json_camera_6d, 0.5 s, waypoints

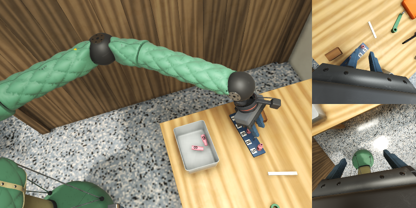R -83 338 598, 17 50 85, 11 85 -52, 110. L 353 86 817, 51 66 55, -61 73 -32, 30. Camera 956, -17 -49 -85
{"right": {"position": [-0.083, 0.338, 0.598], "rotation": [0.979, -0.183, -0.088, 0.112, 0.849, -0.517], "gripper": 0.110}, "left": {"position": [0.353, 0.086, 0.817], "rotation": [0.612, 0.174, -0.772, -0.608, 0.728, -0.318], "gripper": 0.030}}

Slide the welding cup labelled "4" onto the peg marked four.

{"right": {"position": [-0.083, 0.339, 0.598], "rotation": [0.979, -0.184, -0.089, 0.112, 0.849, -0.517], "gripper": 0.110}, "left": {"position": [0.385, 0.128, 0.843], "rotation": [0.560, 0.181, -0.809, -0.640, 0.714, -0.284], "gripper": 0.030}}
